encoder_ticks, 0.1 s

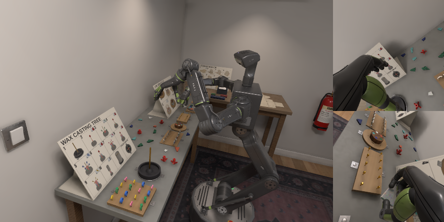R joints 73 64 -78 98 108 -59 -45, 470 -249 73, 1 1 -100, 34 94 1, 17, tips 17 24 107, 17 68 108, 6 45 62, -10 43 56, -22 42 51. L joints 83 68 -31 104 78 -110 26, 428 390 360, 1 0 -100, -100 -1 -1, 96, tips 15 12 123, 21 -106 124, 4 -106 125, -13 -107 122, -28 -104 102. Torso joints 418. Base. Camera 125 1364 736, 27 -88 -40, -94 -33 7
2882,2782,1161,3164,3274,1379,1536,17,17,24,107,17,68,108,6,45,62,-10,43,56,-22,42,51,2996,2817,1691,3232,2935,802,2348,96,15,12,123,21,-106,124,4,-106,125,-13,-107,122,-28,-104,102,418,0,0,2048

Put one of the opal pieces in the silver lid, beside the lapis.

2872,2800,1172,3151,3306,1353,1473,2,16,29,105,18,60,105,6,45,62,-10,44,55,-22,42,51,2996,2817,1692,3233,2935,801,2348,96,15,12,123,21,-106,124,4,-106,125,-13,-107,122,-28,-104,102,418,0,0,2048
